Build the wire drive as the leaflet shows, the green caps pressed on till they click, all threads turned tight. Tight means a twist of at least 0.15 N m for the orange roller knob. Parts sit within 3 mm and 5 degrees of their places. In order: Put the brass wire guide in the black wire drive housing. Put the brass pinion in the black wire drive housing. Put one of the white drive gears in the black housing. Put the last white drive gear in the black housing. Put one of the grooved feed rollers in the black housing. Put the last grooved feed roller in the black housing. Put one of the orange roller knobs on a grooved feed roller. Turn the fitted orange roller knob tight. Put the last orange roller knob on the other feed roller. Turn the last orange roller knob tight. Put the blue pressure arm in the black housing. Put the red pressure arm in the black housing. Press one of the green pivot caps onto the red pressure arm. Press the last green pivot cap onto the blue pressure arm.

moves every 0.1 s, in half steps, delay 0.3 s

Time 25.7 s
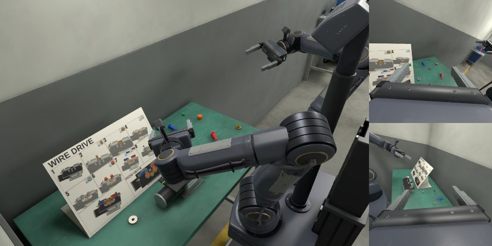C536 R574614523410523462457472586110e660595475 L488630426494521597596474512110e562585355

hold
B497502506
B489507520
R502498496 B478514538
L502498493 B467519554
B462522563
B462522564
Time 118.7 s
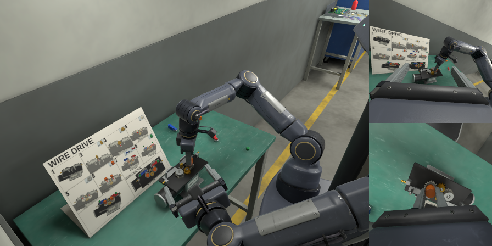C536 R502683441500600500485500401025e561626492 L501630370467521592589474538110e592586322

R503498500500590500500
R502498499500612500500
R502498499500612500500
R502498499500614500500
R502498499500614500500
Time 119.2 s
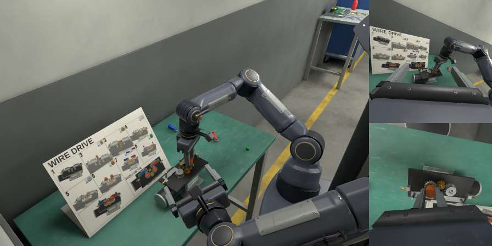C536 R502683441500600500456500410025e562624491 L501630370467521592589474538110e592586322

R502498499500612500500
R502498499500614500500
R502498499500612500500
R502498499500614500500e505480485
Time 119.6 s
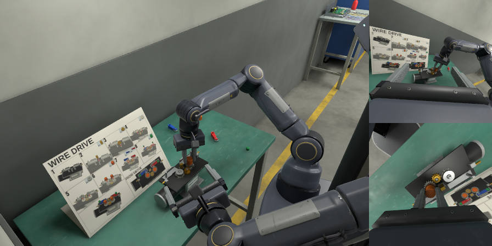C536 R502683441500600500402500479025e564618488 L501630370467521592589474538110e592586322

R502498499500612500500
R502498499500614500500
R502498499500614500500
R502498499500612500500
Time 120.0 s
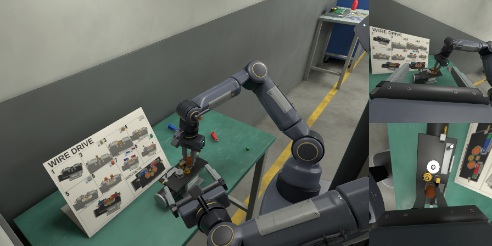C536 R502683441500600500411500547025e566613485 L501630370467521592589474538110e592586322

R502498499500610500500
R502498499500614500500
R502498499500612500500
R502498499498612501500
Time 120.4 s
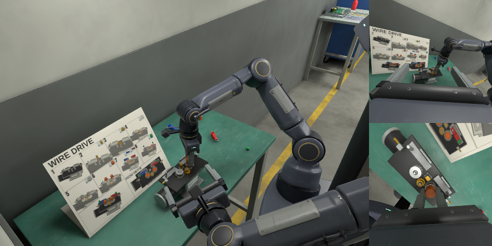C536 R502683441500600501483499598025e568608481 L501630370467521592589474538110e592586322

R500498500498612501500
R500498500500614500500
R500498500500614500500
R500498500498614501500
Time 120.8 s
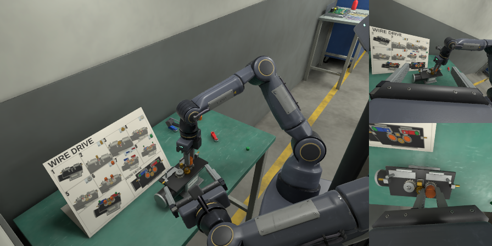C536 R502683441500600500558500581025e569604476 L501630370467521592589474538110e592586322

R500498500500612500500
R500498500500614500500
R503498500501614502500
R503498500500608500510
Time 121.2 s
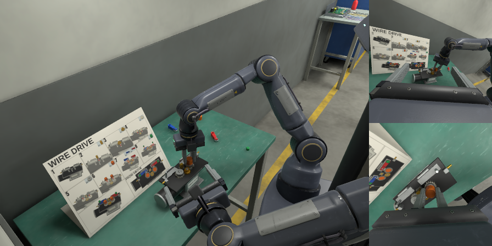C536 R502683441500600500599500514025e570601471 L501630370467521592589474538110e592586322

R503498500500566500508
R503498500500526500500
hold
R501498502500492500500
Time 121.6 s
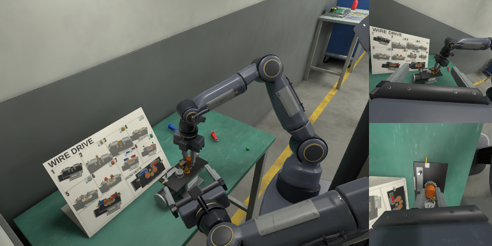C536 R502683441500600500582499442025e571598466 L501630370467521592589474538110e592586322

R501498502500454500500
R503498500500414500500
R503500500500394500500
R503500500500388500500
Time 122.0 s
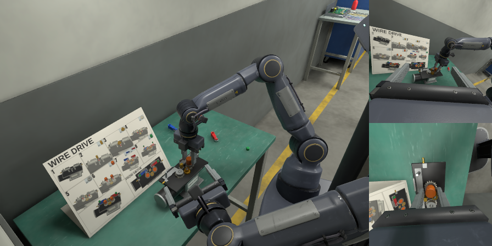C536 R502683441500600500582500442033e571597466 L501630370467521592589474538110e592586322

R503500500498388501500
R502498499498388501500
R503498500500384500500
R501498502501386502500
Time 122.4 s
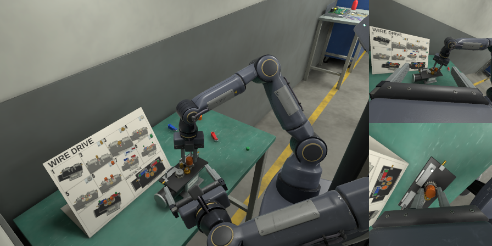C536 R502683441501600500599499513033e571600470 L501630370467521592589474538110e592586322

R501500502500388500500
R502500499500388500500
R502498499500386500500
R503498500498386501500
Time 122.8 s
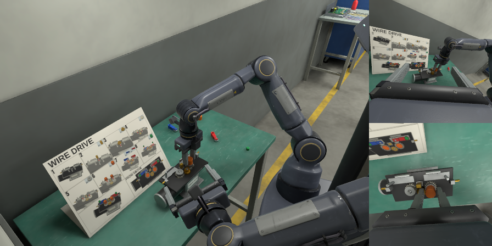C536 R502683441500600500566500575033e570603475 L501630370467521592589474538110e592586322

R503500500500390500500
R503500500500388500500
R502500499500386500500
R501498502500388500500
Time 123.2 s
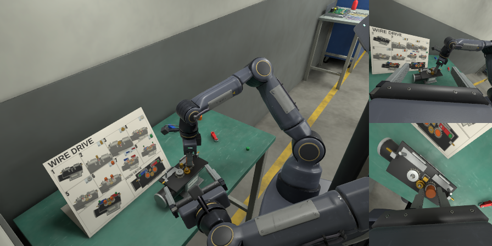C536 R502683441500600500483500599033e568607480 L501630370467521592589474538110e592586322

R503498500500388500500
R503498500500388500500
R502500499500388500500
R501500502500388500500
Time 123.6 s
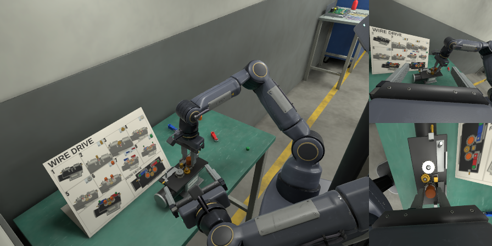C536 R502683441500600500423500564033e566612484 L501630370467521592589474538110e592586322

R501498502500388500500
R503498500500388500500
R502498499500388500500
R503500500500388500500
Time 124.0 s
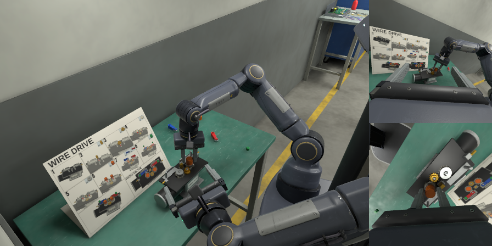C536 R502683441500600500402500479033e565617488 L501630370467521592589474538110e592586322

R503500500500386500500
R503500500500396500500e486532512
R503498500500432500500
R502498499500472500500
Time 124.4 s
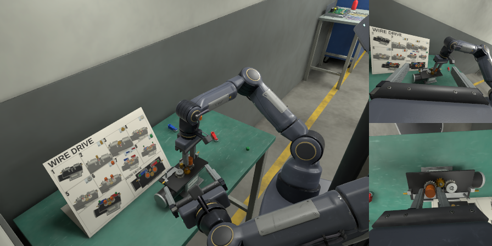C536 R502683441500600500447500415033e563622491 L501630370467521592589474538110e592586322

hold
R502500499500500500467
hold
hold
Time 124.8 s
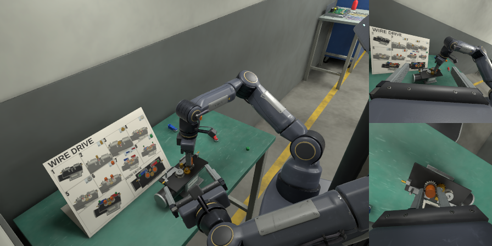C536 R502683441500600500485500401033e561627492 L501630370467521592589474538110e592586322

hold
hold
hold
hold
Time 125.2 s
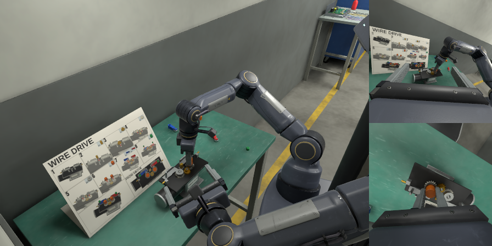C536 R502683441500600500485500401025e561627492 L501630370467521592589474538110e592586322

hold
R502498499500546500500
R502498499500590500500
R502498499500614500500
R502498499500612500500
R502498499500612500500
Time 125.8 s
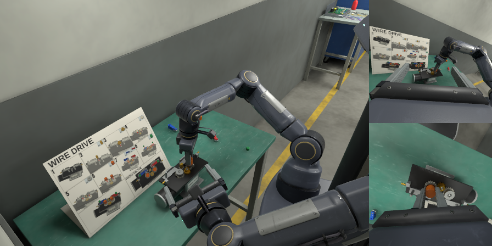C536 R502683441500600500475500403025e561626492 L501630370467521592589474538110e592586322

R502498499500612500500
R502498499500614500500
R502498499500612500500
R502498499500612500500
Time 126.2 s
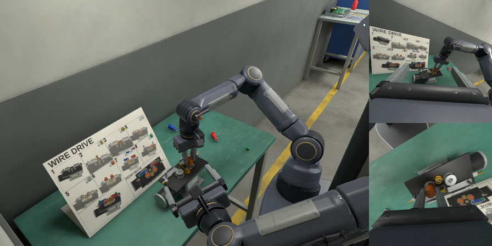C536 R502683441500600500408500460025e564620489 L501630370467521592589474538110e592586322

R502498499500614500500
R502498499500612500500
R502498499500614500500e505482485
R502498499500614500500
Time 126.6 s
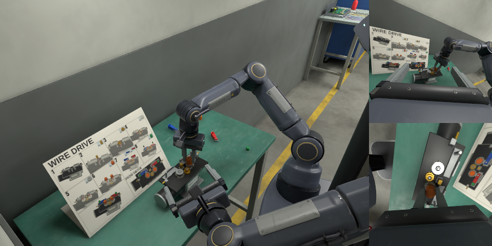C536 R502683441500600500407500537025e566614486 L501630370467521592589474538110e592586322

R502498499500612500500
R502498499500614500500
R502498499500614500500
R502498499500614500500
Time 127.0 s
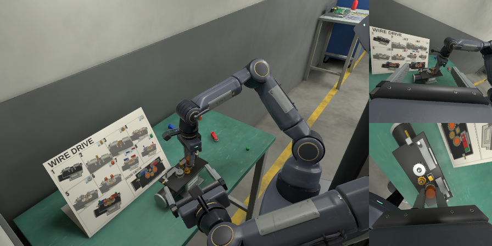C536 R502683441500600500462500593025e567610482 L501630370467521592589474538110e592585322

R502498499500614500500
R502498499500614500500
R502498499500612500500
R502498499500616500500
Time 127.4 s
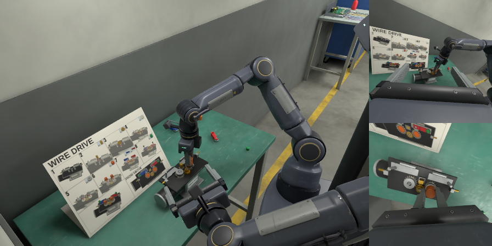C536 R502683441500600500541500591025e569605478 L501630370467521592589474538110e592585322

R502498499500616500500
R502498499500616500500
R500498500500616500500
R501498502500616500500
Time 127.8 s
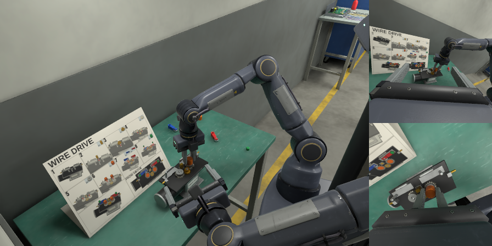C536 R502683441500600500594500535026e570602473 L501630370467521592589474538110e592585322

R501498502500610500500
R503498500500572500500
R503498500500532500500
hold
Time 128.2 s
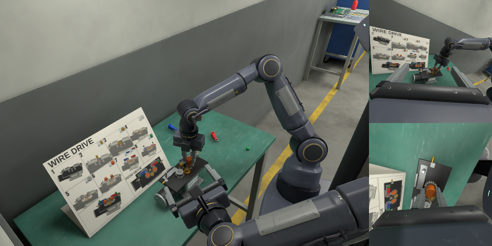C536 R502683441500600500594500466026e571598468 L501630370467521592589474538110e592585322

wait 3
R503498500500502500510
R503498500500502500507
hold
hold
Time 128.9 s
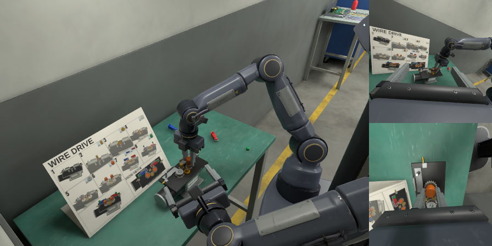C536 R502683441500600500579500439025e572597466 L501630370467521592589474538110e592585322

R501498502
hold
hold
hold
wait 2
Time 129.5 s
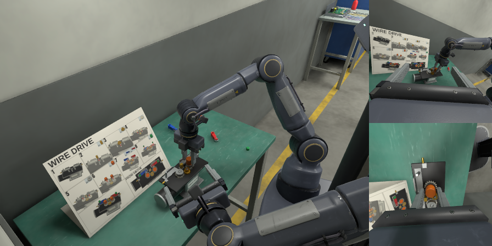C536 R502683441500600500579500439032e572597466 L501630370467521592589474538110e592585322

R503488500
R503474503500500500510
R503462513500496500500
R506458529500490500500
R510464552500476500500
R514474575500460500500
R516488596500444500500
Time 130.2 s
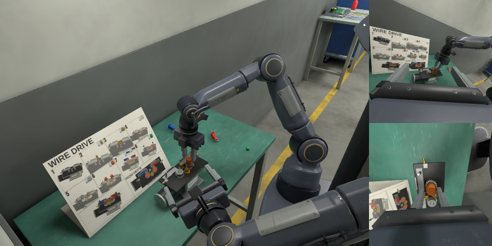C536 R502679442500600500579500439032e573596466 L501630370467521592589474538110e592585322

R517498609500434500500
R518506614500430500500
R519510615501426502500
R519516612501426502500
